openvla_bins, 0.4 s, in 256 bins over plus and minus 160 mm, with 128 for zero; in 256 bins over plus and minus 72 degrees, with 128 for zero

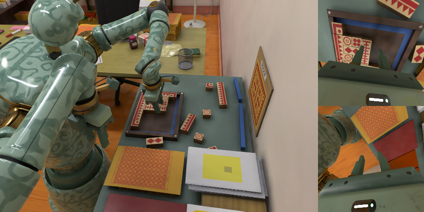R -161 88 614, 6 74 67, 87 29 -40, 39. L 1 0 956, 18 63 76, -24 77 -59, 40. Base. Camera 1511, -6 -73 -68

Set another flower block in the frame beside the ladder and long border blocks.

128 128 128 128 128 128 91 186 158 68 114 161 156 92 128 128 128
